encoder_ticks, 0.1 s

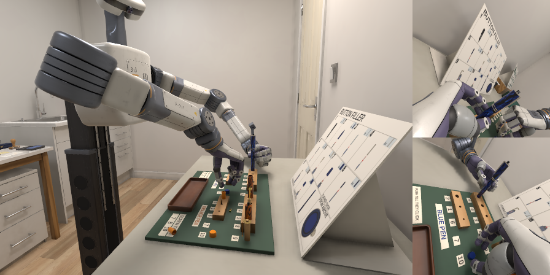R joints 82 54 -110 119 48 -37 39, 470 -131 847, 0 0 -100, 71 71 0, 24, tips 15 27 124, 24 66 125, 6 66 126, -10 40 66, -22 39 60. L joints 68 35 -114 71 36 50 124, 546 36 887, -39 -92 0, -92 39 0, 9, tips 16 -35 125, 24 -59 125, 7 -59 125, -10 -43 56, -22 -41 51. Torso joints 695. Base. Camera 570 -825 1121, -22 96 -18, 97 22 -3
2985,2659,793,3401,2598,1625,2495,24,15,27,124,24,66,125,6,66,126,-10,40,66,-22,39,60,2819,2450,755,2858,2457,2619,3454,9,16,-35,125,24,-59,125,7,-59,125,-10,-43,56,-22,-41,51,695,0,0,2048

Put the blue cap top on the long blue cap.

2980,2657,793,3396,2595,1628,2495,24,15,27,124,24,66,125,7,67,125,-10,40,67,-21,39,60,2819,2450,755,2858,2457,2619,3454,0,20,-59,115,21,-46,120,6,-49,120,-11,-42,56,-21,-41,52,695,0,0,2048
